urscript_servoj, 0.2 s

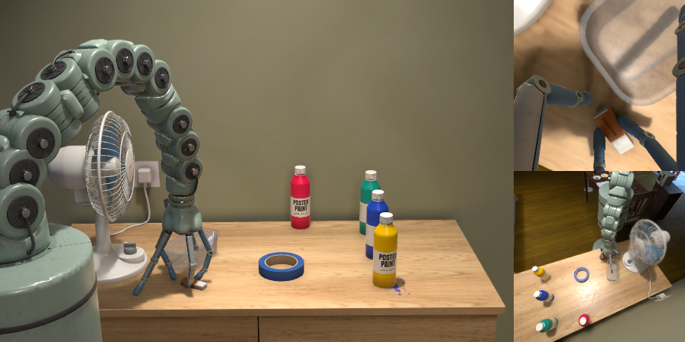R joints 59 20 -6 22 19 10 71, 325 -369 834, 5 4 -100, -71 -70 -6, 40, tips 0 -24 191, 128 -42 175, 17 24 191, -15 21 191, -128 -41 175. Torso joints 219. Camera -1261 -58 1654, 90 -29 -32, -31 -95 -2
servoj([1.0376, 0.3492, -0.1075, 0.3908, 0.3265, 0.1811, 1.2366])
rq_move(199)
set_thumb([0.000, -0.024, 0.191])
set_index([0.128, -0.042, 0.175])
set_middle([0.017, 0.024, 0.191])
set_ring([-0.015, 0.021, 0.191])
set_little([-0.128, -0.041, 0.175])
set_torso([0.219])

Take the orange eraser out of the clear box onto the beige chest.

rq_move(173)
set_thumb([0.000, -0.036, 0.192])
set_index([0.140, -0.046, 0.165])
set_middle([0.021, 0.030, 0.191])
set_ring([-0.021, 0.029, 0.192])
set_little([-0.134, -0.044, 0.169])
